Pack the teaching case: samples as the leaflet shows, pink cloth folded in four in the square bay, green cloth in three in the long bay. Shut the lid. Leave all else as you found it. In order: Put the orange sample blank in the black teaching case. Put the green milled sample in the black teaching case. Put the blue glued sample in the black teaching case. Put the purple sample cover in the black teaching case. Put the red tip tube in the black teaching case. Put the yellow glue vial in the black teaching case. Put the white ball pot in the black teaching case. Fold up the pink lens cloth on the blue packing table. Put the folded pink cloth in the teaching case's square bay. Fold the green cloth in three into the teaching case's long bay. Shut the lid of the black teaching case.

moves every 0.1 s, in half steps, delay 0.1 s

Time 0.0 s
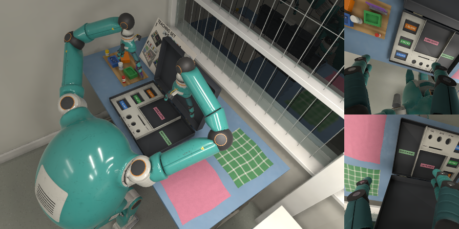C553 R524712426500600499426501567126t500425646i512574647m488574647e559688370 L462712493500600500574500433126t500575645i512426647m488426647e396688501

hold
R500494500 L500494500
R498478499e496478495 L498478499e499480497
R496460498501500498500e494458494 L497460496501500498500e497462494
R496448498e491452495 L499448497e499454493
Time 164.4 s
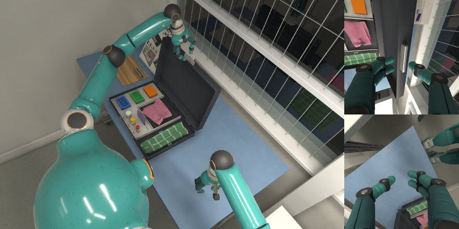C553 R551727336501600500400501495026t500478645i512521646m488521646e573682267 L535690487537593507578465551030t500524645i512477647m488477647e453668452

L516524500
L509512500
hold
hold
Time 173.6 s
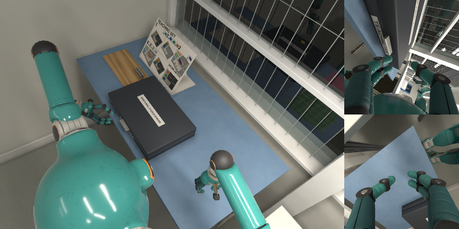C553 R551727336501600500400501495026t500478645i512521646m488521646e573682266 L440752436594533490534409522039t500529646i512472647m488473646e390658441

done
